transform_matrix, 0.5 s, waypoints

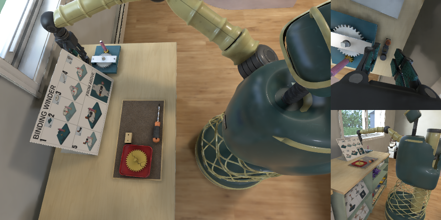R 952 -384 842, -1 -1 -100, 100 -3 -1, 40. Base. Camera 395 270 1668, 8 -37 -93, -100 -2 -8
matrix: 0.035 0.999 -0.010 0.952 0.999 -0.035 -0.006 -0.384 -0.006 -0.010 -1.000 0.842; gripper: 0.040
base: 0.000 0.000 0.000

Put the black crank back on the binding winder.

matrix: 0.035 0.999 0.006 0.951 0.999 -0.035 -0.007 -0.384 -0.007 0.006 -1.000 0.770
base: 0.000 0.000 0.001
